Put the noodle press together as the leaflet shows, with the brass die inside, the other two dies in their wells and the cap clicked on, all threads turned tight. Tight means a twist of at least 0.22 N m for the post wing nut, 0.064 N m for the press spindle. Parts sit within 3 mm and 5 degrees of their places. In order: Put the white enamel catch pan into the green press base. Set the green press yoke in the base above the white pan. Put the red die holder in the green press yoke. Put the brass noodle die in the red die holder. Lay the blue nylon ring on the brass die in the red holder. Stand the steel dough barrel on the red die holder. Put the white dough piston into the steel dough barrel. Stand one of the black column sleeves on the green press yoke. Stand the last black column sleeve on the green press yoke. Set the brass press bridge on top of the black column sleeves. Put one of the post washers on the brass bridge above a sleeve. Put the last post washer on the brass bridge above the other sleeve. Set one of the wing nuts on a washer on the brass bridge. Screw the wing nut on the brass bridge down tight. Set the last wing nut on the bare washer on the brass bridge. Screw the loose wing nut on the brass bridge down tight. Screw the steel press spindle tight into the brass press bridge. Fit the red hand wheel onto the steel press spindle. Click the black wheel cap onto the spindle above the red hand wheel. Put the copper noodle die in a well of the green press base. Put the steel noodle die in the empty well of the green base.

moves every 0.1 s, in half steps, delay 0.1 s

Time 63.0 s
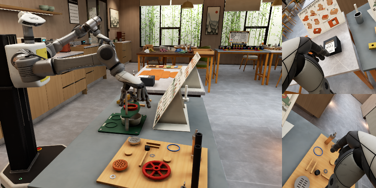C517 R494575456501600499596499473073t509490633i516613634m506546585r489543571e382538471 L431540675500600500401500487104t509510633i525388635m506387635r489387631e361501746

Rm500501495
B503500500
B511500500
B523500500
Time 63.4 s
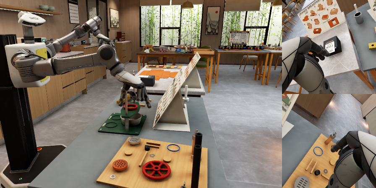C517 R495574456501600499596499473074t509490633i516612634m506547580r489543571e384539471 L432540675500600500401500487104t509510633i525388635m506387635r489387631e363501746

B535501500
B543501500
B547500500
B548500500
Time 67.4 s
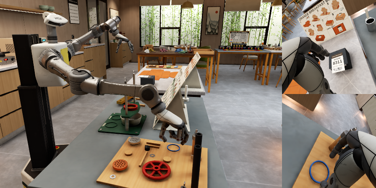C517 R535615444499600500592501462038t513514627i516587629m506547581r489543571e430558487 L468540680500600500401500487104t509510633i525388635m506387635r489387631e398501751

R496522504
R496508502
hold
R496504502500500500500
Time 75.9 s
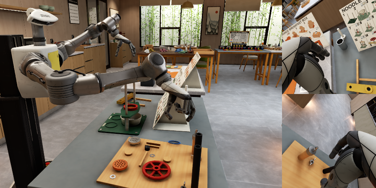C517 R537586438494597477594497465037t513515627i516588629m507547578r489543571e434548423 L474540619500600500401500487104t509510633i525388635m506387635r489387631e403501690

R499568572490498503500t500498501
R499570568490500503500e533540538
R500568562492500503500t500501500i500499500e527538536
R499556544
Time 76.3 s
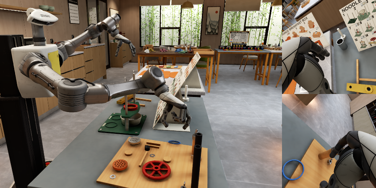C517 R537601452492595471594497465038t513513628i516588629m507547580r489544571e439557430 L474540619500600500401500487104t509510633i525388635m506387635r489387631e403501690

R498542524498498500500
R497522510
R498504504500500500500
R498496500
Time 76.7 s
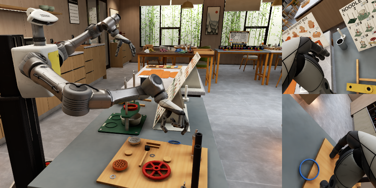C517 R537607455492595470594497466037t513514627i516588629m507547580r489544571e440560432 L473540619500600500401500487104t509510633i525388635m506387635r489387631e403501690

hold
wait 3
R500496498
hold
R498498500
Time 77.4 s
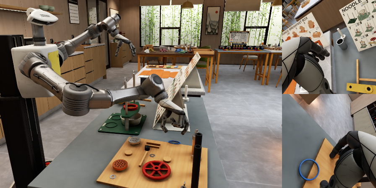C517 R537607455492595470594497466037t513514627i516588629m507547580r489544571e440560432 L474540619500600500401500487104t509510633i525388635m506387635r489387631e403501690

hold
hold
R500520506500500502500
R503544512
R503554512502500502500
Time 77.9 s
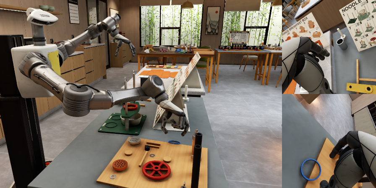C517 R538612456491595470594498466037t513514627i516588629m507547580r489544571e441563434 L473540619500600500401500487104t509510633i525388635m506387635r489387631e403501690

R501548508
R498536504
R498522502500500500500
R498510500
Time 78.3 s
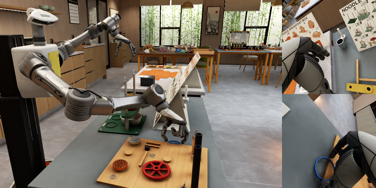C517 R538620457491595471594499466037t513514627i516587628m507547580r489544571e441567436 L473540619500600500401500487104t509510633i525388635m506387635r489387631e403501690

R496508500
hold
Rt501503497i501496497
Rt501504496i501495495
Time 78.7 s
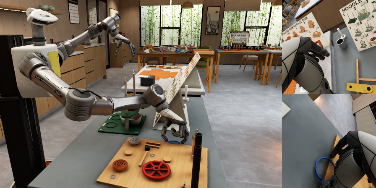C517 R538620457491595471594499466035t514515625i516586627m507547580r489544571e441567436 L473540619500600500401500487104t509510633i525388635m506387635r489387631e403501690

Rt501504496i501494496
Rt501503498i501495498
Rt500500502i500499500
Rt499502504i500496500m500500498r500500498
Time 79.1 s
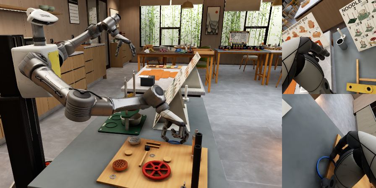C517 R538621457490595471594499466031t514517623i517582624m507547580r489544571e441568436 L474540619500600500401500487104t509510633i525388635m506387635r489387631e403501690

Rt499504503m500500496r500500497
Rt500504500i501495498r500500497
Rt500505497i501494498m500500497r500500497
Rt500505497m500500497r500500497
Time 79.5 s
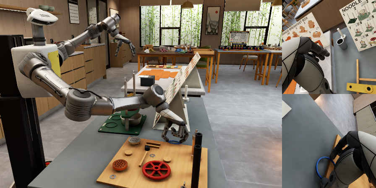C517 R538620457490595471594499466029t514519625i517580623m507547576r489544568e441567436 L473540619500600500401500487104t509510633i525388635m506387635r489387631e403501690

Rt500505498m500500497r500500497
Rt500504499m500500497r500500497
Rt500504500m500500497r500501497
R498496498
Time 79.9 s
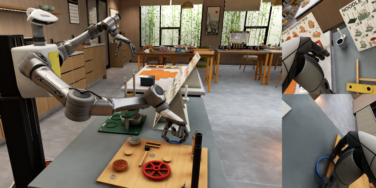C517 R538620457491595471594499466029t514519623i517580623m507547572r489544564e441567436 L473540619500600500401500487104t509510633i525388635m506387635r489387631e403501690

R496488498t500504500m500501498r500501498
R496474498e502484496
R496458500504498500500e501476492
R494440500506494498500t500505498r500501500e497470484
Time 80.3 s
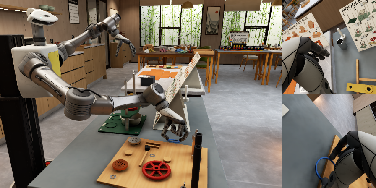C517 R538616457491595472594499466029t514518624i517579623m507548570r489545562e441564434 L474540619500600500401500487104t509510633i525388635m506387635r489387631e403501690

R492424501510492497500
R492412499512490499500
R492408499512490499500
R492408499512490499500
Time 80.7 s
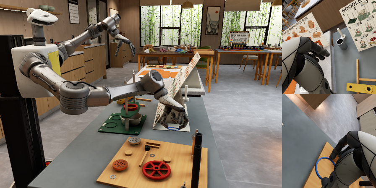C517 R537598457494597478596500473029t514518623i517579623m507548570r489546562e438556429 L473540619500600500401500487104t509510633i525388635m506387635r489387631e403501690

R490410499512490499500
R490410501512490497500
R490410501510490497500e493458488
R488412503510490499500e493456490
